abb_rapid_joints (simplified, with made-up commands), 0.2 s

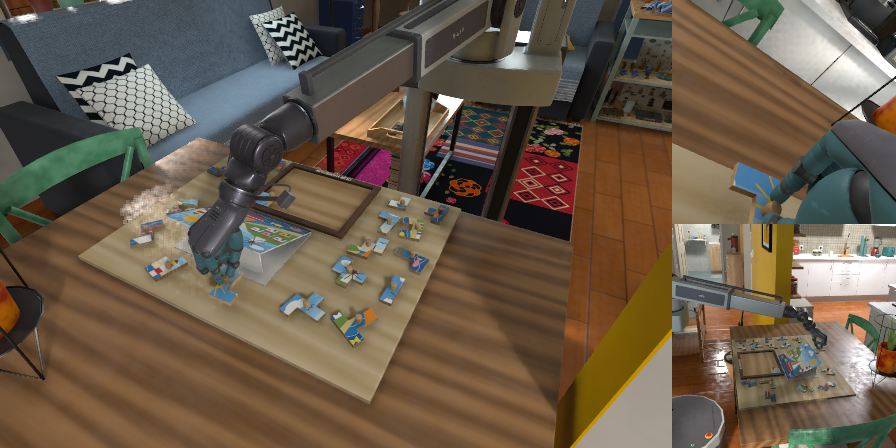R joints 20 81 268 -1 -43 0, 857 -285 81, 1 -1 -100, 94 -35 1, 0, tips 16 40 122, 19 62 123, 6 37 87, -9 31 78, -19 32 70. Torso joints 702. Base. Camera 1240 93 596, -72 -31 -63, -39 92 0
MoveAbsJ [20.1,80.6,267.9,-0.7,-42.7,0.4], v10, fine, tool0;
g_MoveTo 0.0;
Set_thumb [15.6,39.7,122.2];
Set_index [19.0,62.2,122.5];
Set_middle [6.0,36.5,87.3];
Set_ring [-8.8,31.3,78.2];
Set_little [-18.6,32.0,70.4];
Set_torso [702.4];
Set_base [0.0,0.0,0.0];

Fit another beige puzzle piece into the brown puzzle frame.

MoveAbsJ [20.9,83.7,244.3,-0.2,-45.9,-0.5], v500, fine, tool0;
Set_thumb [15.9,45.8,120.2];
Set_index [18.6,59.5,122.3];
Set_middle [6.0,36.2,87.1];
Set_ring [-8.4,31.3,77.9];
Set_little [-18.3,32.1,70.7];
